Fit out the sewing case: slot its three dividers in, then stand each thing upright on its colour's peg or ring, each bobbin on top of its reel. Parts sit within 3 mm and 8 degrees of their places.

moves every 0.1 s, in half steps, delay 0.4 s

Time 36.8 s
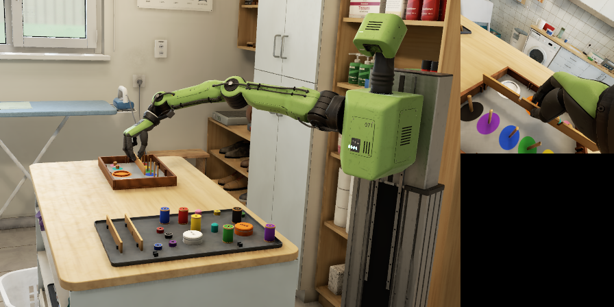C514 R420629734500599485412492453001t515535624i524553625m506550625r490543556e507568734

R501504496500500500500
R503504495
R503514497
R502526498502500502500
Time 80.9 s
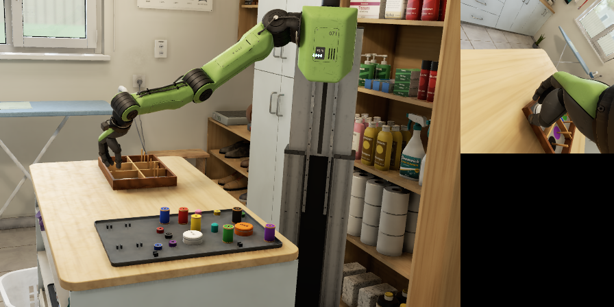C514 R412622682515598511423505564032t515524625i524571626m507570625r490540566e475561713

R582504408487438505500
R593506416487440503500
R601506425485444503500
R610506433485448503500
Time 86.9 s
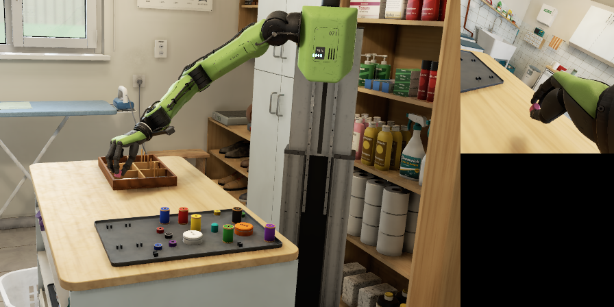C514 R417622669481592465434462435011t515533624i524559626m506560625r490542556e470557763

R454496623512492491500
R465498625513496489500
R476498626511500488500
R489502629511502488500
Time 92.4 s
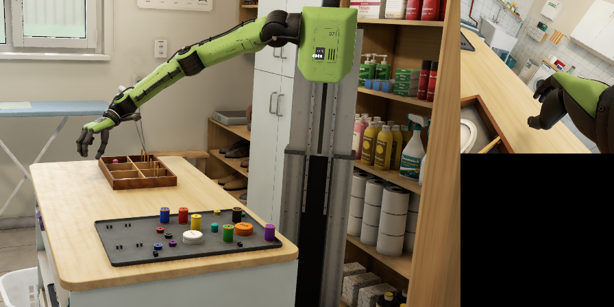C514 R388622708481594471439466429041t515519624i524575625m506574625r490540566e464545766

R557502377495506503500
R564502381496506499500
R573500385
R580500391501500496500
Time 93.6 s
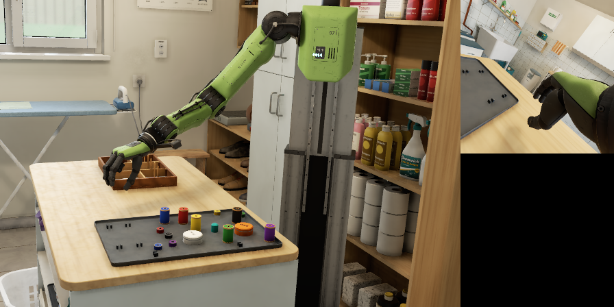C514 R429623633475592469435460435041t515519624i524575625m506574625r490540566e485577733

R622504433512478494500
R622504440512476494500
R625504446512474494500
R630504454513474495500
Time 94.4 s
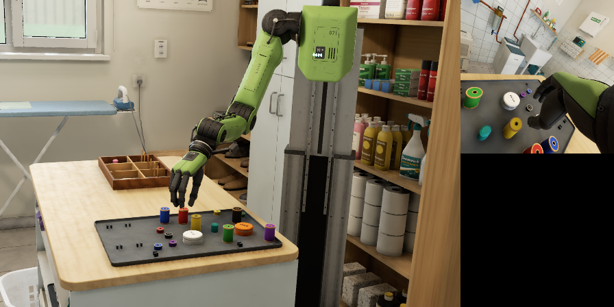C514 R480624605491597479455477414041t515519624i524575625m506574625r490540566e511585709

R626510488513468497500
R614510493511470496500
R591510498509476498500
R566506501507482497500
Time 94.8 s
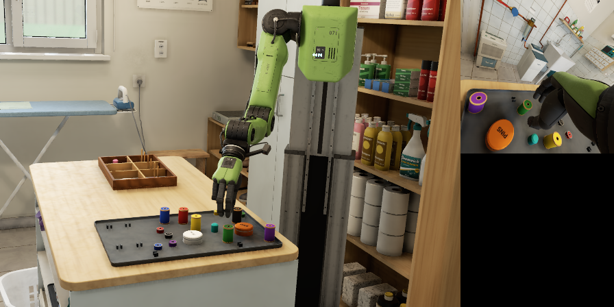C514 R508626599497599488476488404041t515519624i524575625m506574625r490540566e526586701

R534502502
R512500501
hold
R502500500500500500500
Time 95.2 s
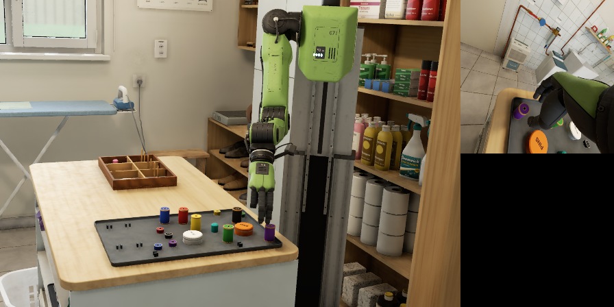C514 R530629598499600496496496400041t515519624i524575625m506574625r490540566e539585697

hold
hold
hold
R498516500
R496530499500502500500
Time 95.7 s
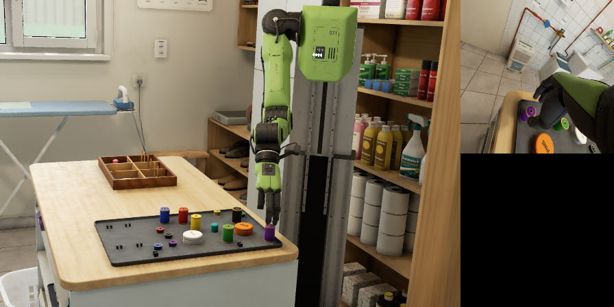C514 R533629598500600496499496400041t515519624i524575625m506574625r490540566e541584697

R496534499
R498528498
R500516500
hold
hold
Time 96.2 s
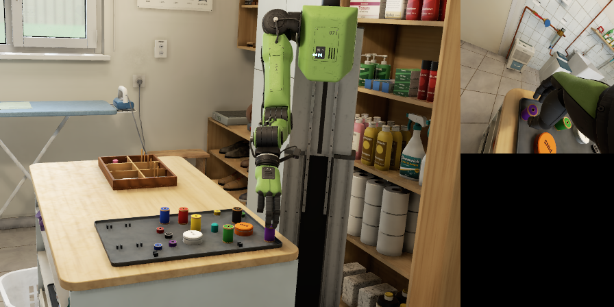C514 R533632598500600497498497400041t515519624i524575625m506574625r490540566e541584697

hold
Rt500504500i500496500m500496500
Rm500495500
Rt500504500i500496500m500495500
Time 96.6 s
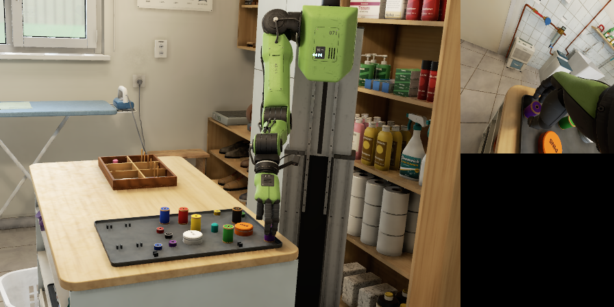C514 R533636598500600496498496400041t515519624i524575625m506574625r490540566e540584697

R500500500t500504500i500496500m500495500
Ri500496500m500495500
Rt500503500i500496500m500495500
Rt500503500i500496500m500495500
Rt500504500i500496500m500495500
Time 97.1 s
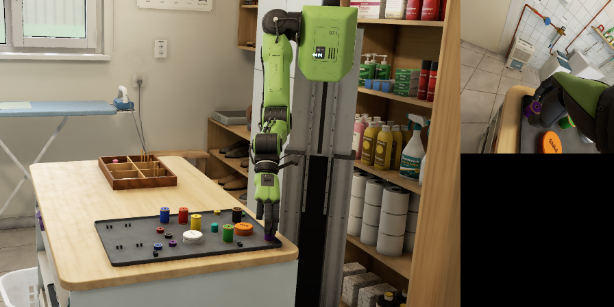C514 R533636598500600496498496400033t515522624i524571625m506570625r490540566e540584697

Rt500504500i500496500m500495500
Rt500499500i500495500m501500500
Rt500503499i500499500m500498499
Rt500509498i499498499m500497498r500500498
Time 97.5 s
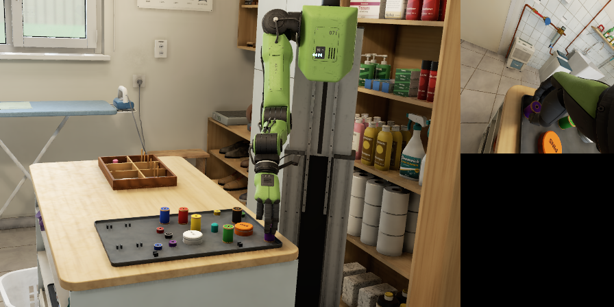C514 R533636598500600496498496400024t515526624i524566625m506564625r490540566e540584697

Rt501512497i499498499m499496498r500500497
Rt501508499
R500498500t501508499i499496499m500495499r500500497
R500482500r500500497
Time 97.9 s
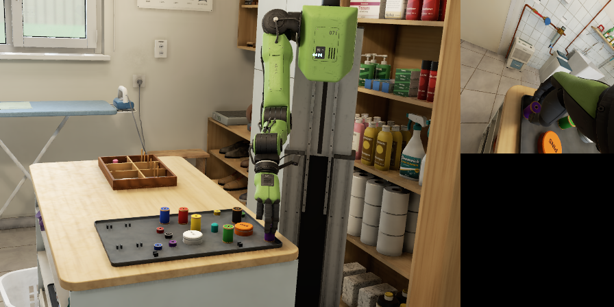C514 R533636598500600496498496400022t515525624i524563626m507562626r490540566e540584697

R500462500t501509498
R500434500500498500500r500501497
R500416500i500495499
R500424500500498500500m500495498r500501497
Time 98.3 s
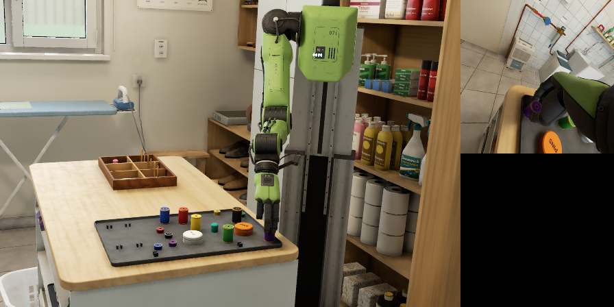C514 R533636598500600496498496400020t515528624i524564625m506562625r490540562e540584697

R502448500500498500500t500510497
R500474498t501511497i499494498m500494497r500501498
hold
R500500500r500501499
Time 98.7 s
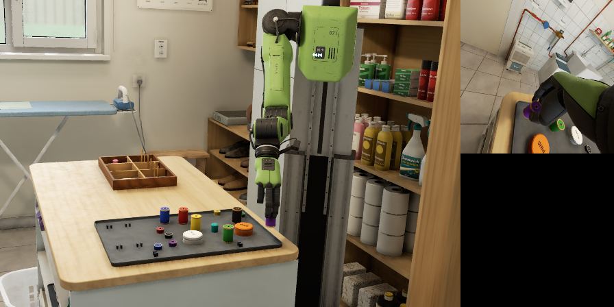C514 R532623598500600496499496400020t515528625i523564625m506562626r490541559e541584696

hold
hold
hold
B500500496
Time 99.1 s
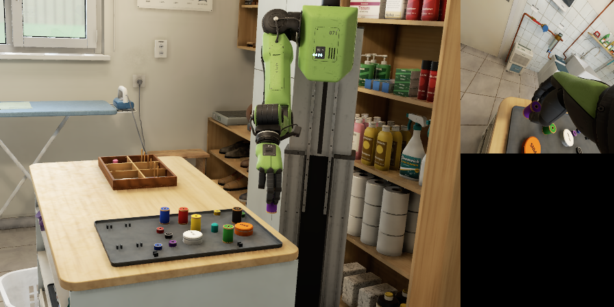C514 R533616598500600496500496400020t515528624i524563625m507561625r490542556e541583695

B500500485
B500500469
R498498502 B500500454
R495498503 B500500442
B500500434
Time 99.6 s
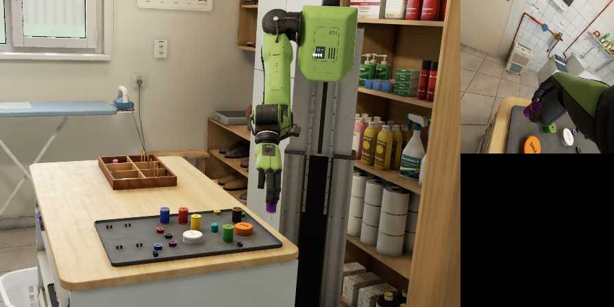C514 R532616599500600496499496400020t515528624i524563625m507561625r490543556e541583695

R500500502 B500500430
B500500431
B500500436
B500500445
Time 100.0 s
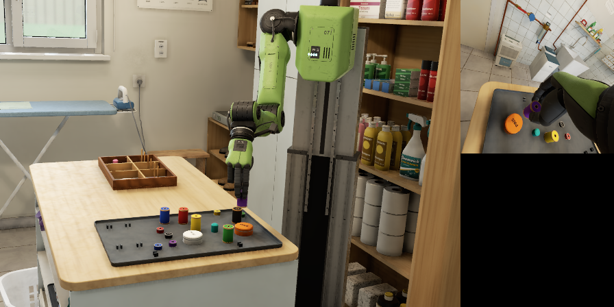C514 R510616608499600496484496401020t515528624i524563625m507561625r490543556e534583701

B500500456
R500500498 B500500471
B500500487
R503500497
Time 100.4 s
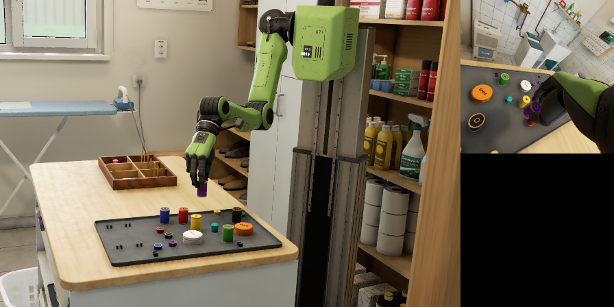C514 R483616626499600496465496407020t515528624i524563625m507561625r490543556e525583712

hold
hold
hold
hold
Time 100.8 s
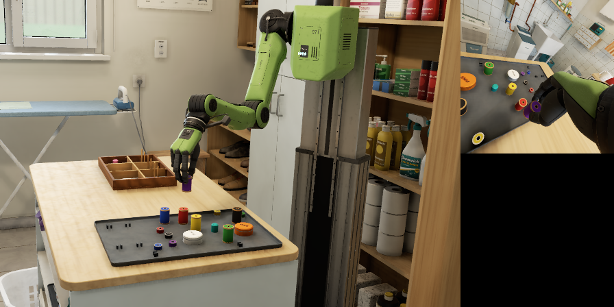C514 R474616634499600496458496409020t515528624i524563625m507561625r490543556e522583718

R495500515500504500500
R488500536500510498500
R475498564501520496500
R466498589499530496500
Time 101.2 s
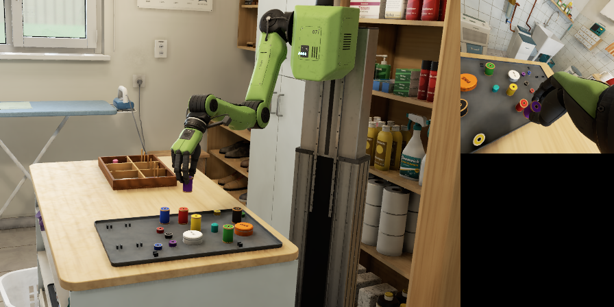C514 R475616633499600496458496409020t515528624i524563625m507561625r490543556e522583718

R460498604497538493500
R456496613497544493500
R453496616497548493500
R453496616497550493500
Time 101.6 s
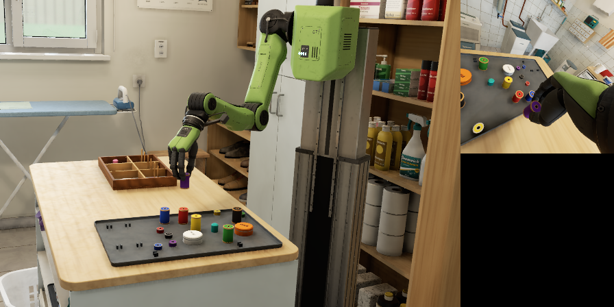C514 R471615643500600496448497414020t515528624i524563625m507561625r490543556e522586723

R455496617497552493500
R455498617497552495500
R455498615498550498500
R455498615500550500500
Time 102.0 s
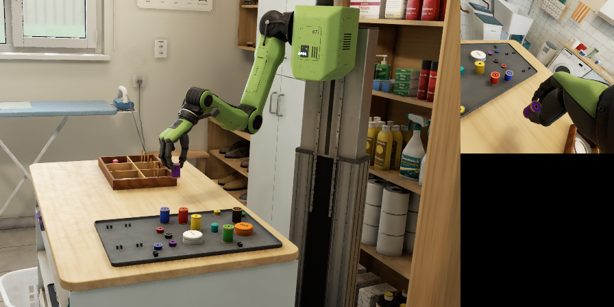C514 R461615667503600493423498436020t515528624i524563625m507561625r490543556e518592742

R455500615503546503500
R456502613507542504500
R459504608509538504500
R462508594511532505500
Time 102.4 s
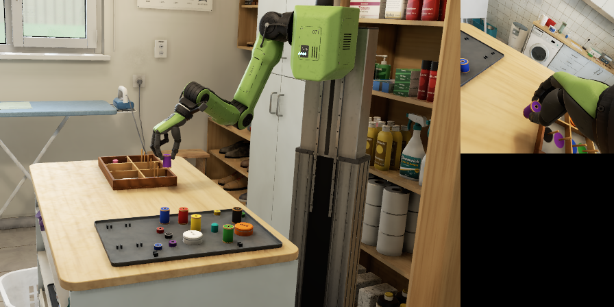C514 R452614692503599490405500470020t515528624i524563625m507561625r490543556e510592763

R472514568510522502500
R482516541506514499500
R493510521504508499500
hold
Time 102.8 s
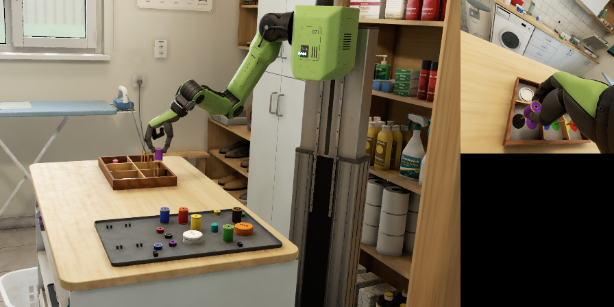C514 R443615715497600495400497500020t515528624i524563625m507561625r490543556e502585782

Rt502512497i499495499m499495499
hold
hold
R498504500
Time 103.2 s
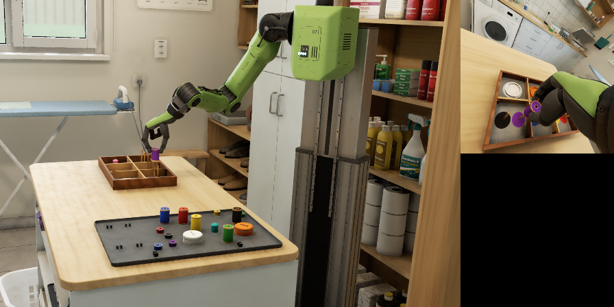C514 R439618723497600499400497509020t515528624i524563625m507561625r490543556e499582788

R498508500
R500512500
R500516500500496500500
R500528500500490500500
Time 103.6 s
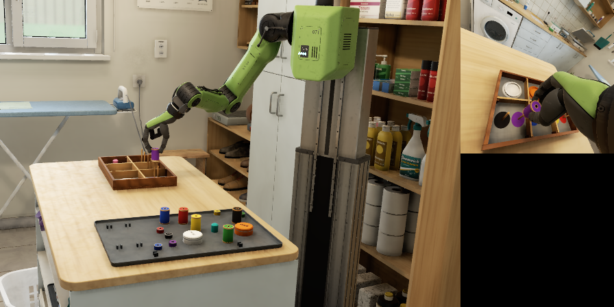C514 R439618723497600499400497509020t516528624i524564626m506561626r490543556e499582788

R502540500500486500500
R502550500500484500500
R500552500500482500500
R500544500500486500500t500511497i499494498m500495497
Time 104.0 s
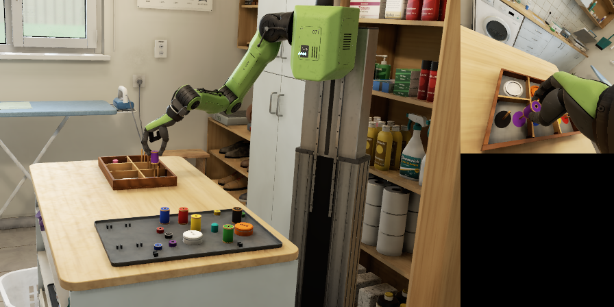C514 R439621723497600499400497507020t516528624i524564626m506561626r490543556e500582788

R502530500500490500500
R502514500
R500504500
hold
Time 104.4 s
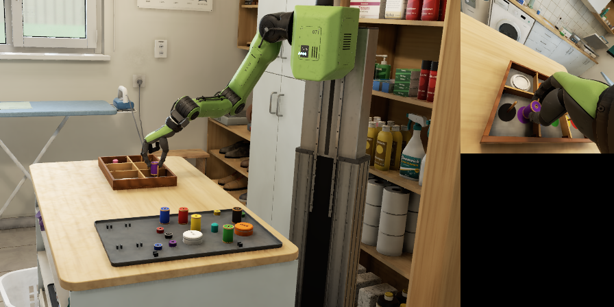C514 R439632724498600499400498495019t516528624i524564626m506561626r490543556e503583790

hold
Rt500508498i500496499m500497499
R500498498t500503500i500499500m500499500
Rt500499500i500501500m500501500
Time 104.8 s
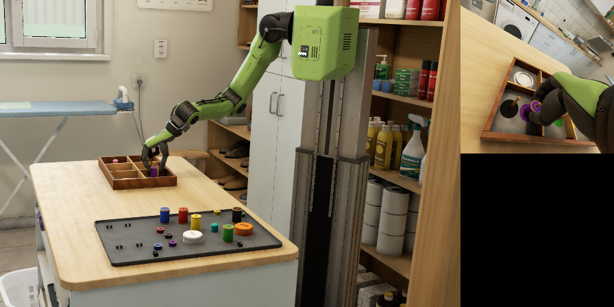C514 R439635724498600499400498492019t516528624i524564625m506561625r490543556e505584790

R500496498t500498500i500502500m500502500
R500482500500502502500t500497500i500503500m500503500
R501464496499504504500t500496500i500504500m500504500
R507448477497500503500t500492500i500508500m500511500r500498504
R511440451493494505500t500494500r500499505
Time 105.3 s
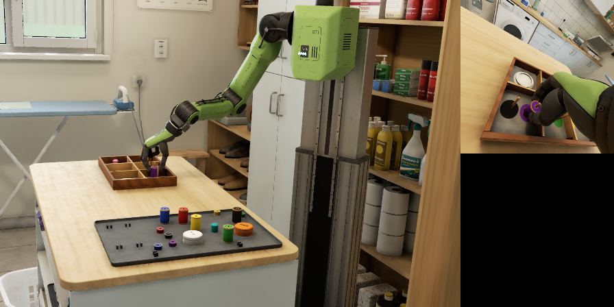C514 R439634723498600499400498492021t515527625i524565626m506562626r490543556e505584790

R517456418487486501500i500505500r500499505
R523480390486476499500t500499500r500499506
R526494375486470499500r500499505
R527498373490466500500
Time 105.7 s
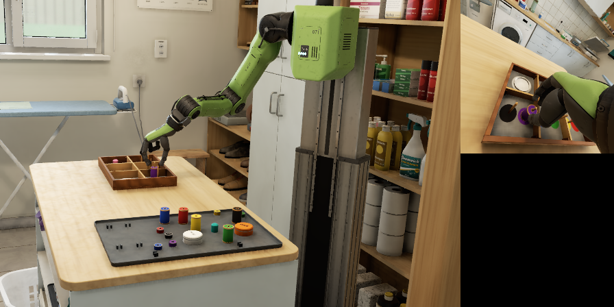C514 R439627722496600498400496493031t515522624i524570626m506567626r490542557e503583790

R527500373494462501500r500500502
R527502373497462503500
R527504373499460504500
R527506373503460505500
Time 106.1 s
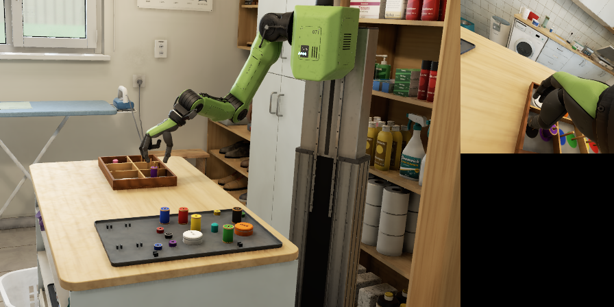C514 R444621700497599488403494478041t515519624i524574626m506574626r490540564e507589775

R527506371505458505500
R527508371509458506500
R529510373512458503500
R526512375514460501500
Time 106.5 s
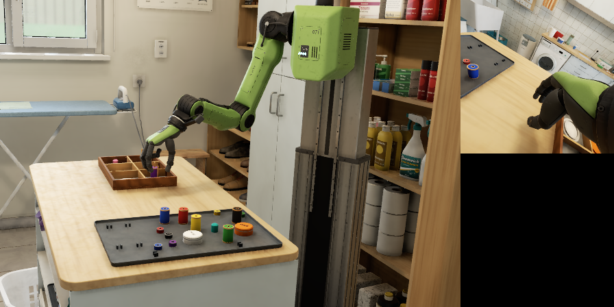C514 R450622673500599485413492451041t515518624i524575626m506574626r490540566e512592752

R524516384512466501500
R521518398508472500500
R516520428503480503500
R512518458499488504500
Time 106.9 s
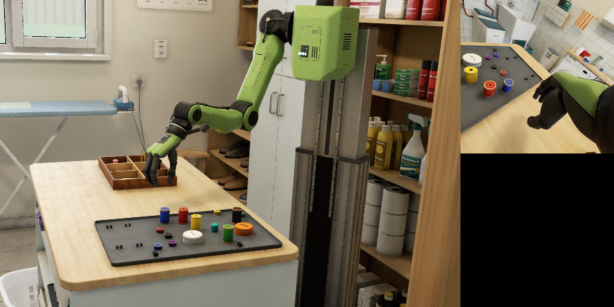C514 R456623645500600492433494426041t515518624i524575626m506574626r490540566e513586728

R506514483
R501504494498500502500
hold
hold
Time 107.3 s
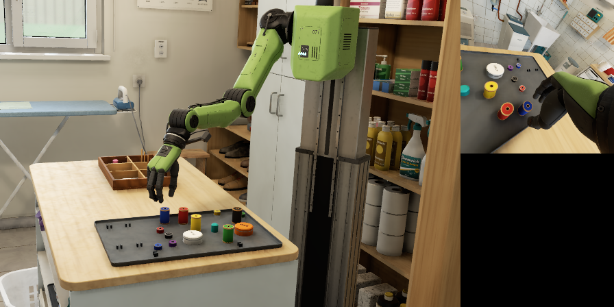C514 R460627623500600499450499413041t515519624i524575626m506574626r490540566e509571708

hold
hold
R500500502
hold
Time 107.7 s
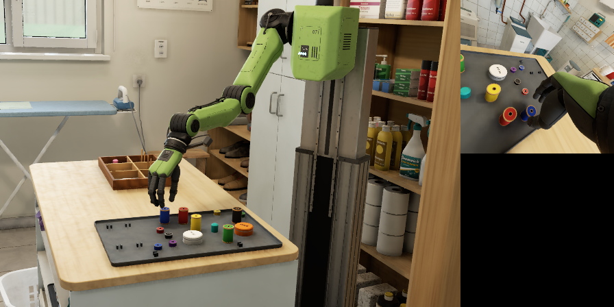C514 R461629621499600498452497412041t515519624i524575626m506574626r490540566e509570706

R498502502
hold
hold
hold
R498514500
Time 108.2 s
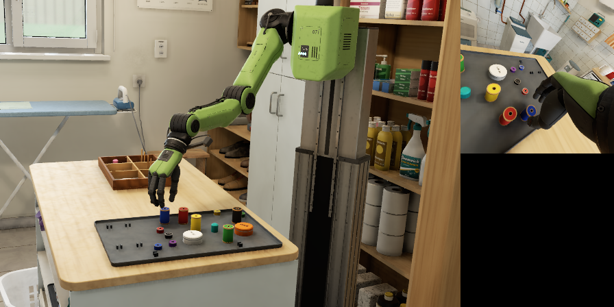C514 R461629621499600498452497412041t515519624i524575626m506574626r490540566e509570707

R496528499500502500500
R496532499
R498526500498500502500
R500516502
hold
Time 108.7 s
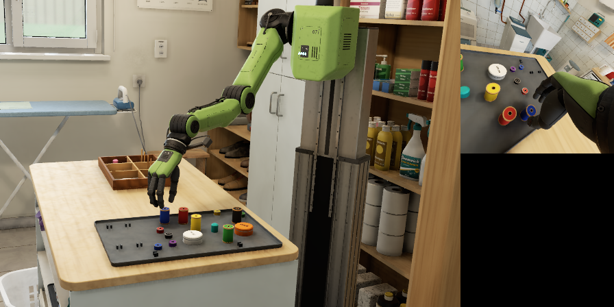C514 R461630621499600498452497412041t515519624i524575626m506574626r490540566e508569706

hold
hold
Rt500505500i500495500m500495500
Ri500494500
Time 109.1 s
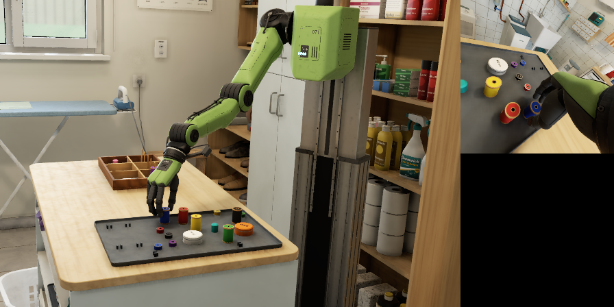C514 R460636621498600497451496413041t515519624i524575626m506574626r490540566e507568705

Rt500505500m500495500
Rt500505500i500494500m500494500
Ri500494500m500495500
Rt500504500i500494500m500494500
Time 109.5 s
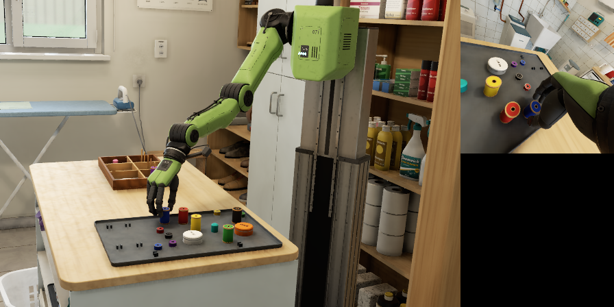C514 R460636621498600497451496413036t515521624i524572626m506572626r490540566e507568705

Rt500505500i500494500m500494500
Rt499500500i499499500m500494500
Rm500494500
Rt500504499i499496499m500499499
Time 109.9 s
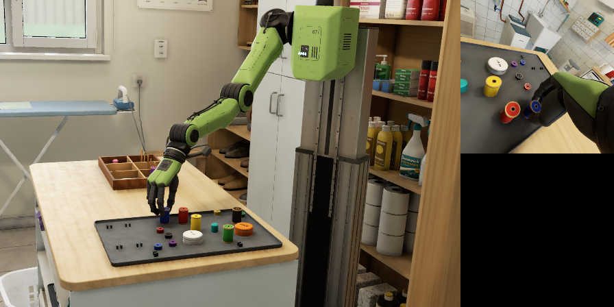C514 R460636621498600497451496413024t515526625i524565626m506565626r490540566e507568705

Rt501511498i499494499m500498499r500500499
Rr500500497
R500498500t502511498i499494499m500497499
R500484500500500498500i499493498m500497498r500500497
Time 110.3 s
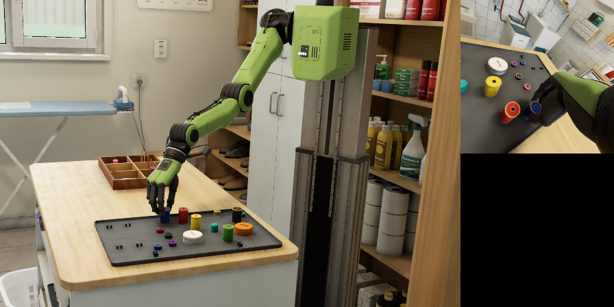C514 R460636621498600497451496413022t515525625i524564626m506560626r490540566e507568705

R500464502502500498500m500496498r500500497
R497438512503502497500
R493424531503508495500m500497499r500500497
R482438570501520494500r500501497
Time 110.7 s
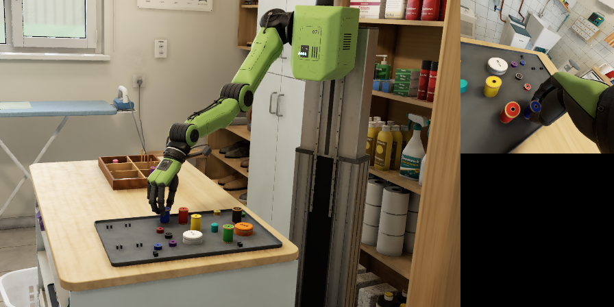C514 R460635621498600497451497413019t514527625i524563626m506560626r490540563e507568705

R477464603500532492500t502513496i499492497m500496498
R474482621495540493500t502514496i499491497r500501498
R471486627493544494500r500501498
R470488631494548492500t503513497
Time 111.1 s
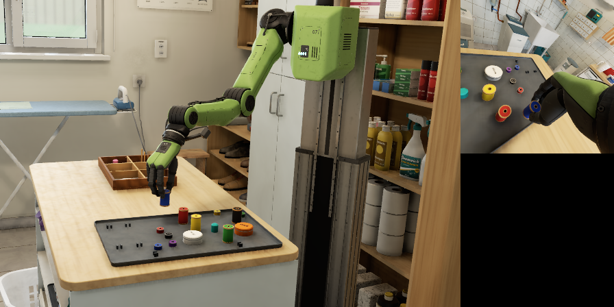C514 R459622626501600499448499415019t514527625i524563626m506560625r490540560e509572709

R471490629494552492500r500501498
R471492629496554491500
R469494628498554491500
R468494630499556494500
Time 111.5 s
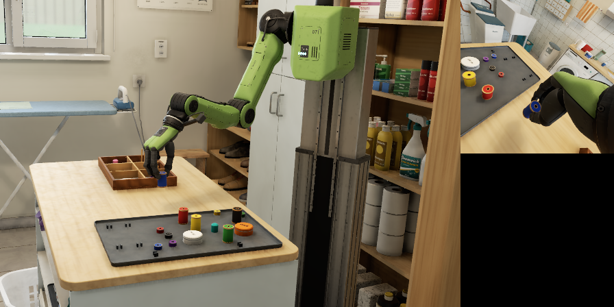C514 R453617652505600494425500434019t514528624i524563626m506560625r490542557e510584727

R470496631501556496500
R471496629504554499500
R471496629508554500500
R471498629510552502500
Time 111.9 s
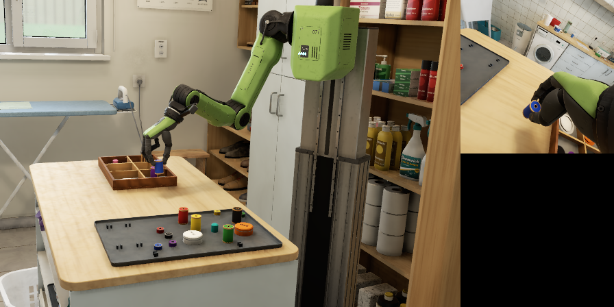C514 R447616679507599488405503468019t515528624i524563626m506560625r490543555e507590749

R469502626511548505500
R473504621515542507500
R475506609517536506500
R481510584514528503500
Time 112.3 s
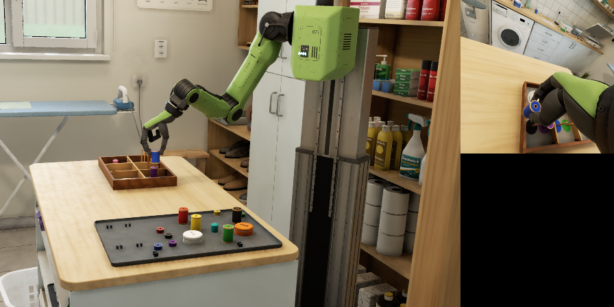C514 R441615706503599489400504508019t515528624i524563626m506560625r490543555e501587770

R488514555510518502500
R494510527506510499500t503511497m500497499
Rt503510498i498492498m500498500
hold
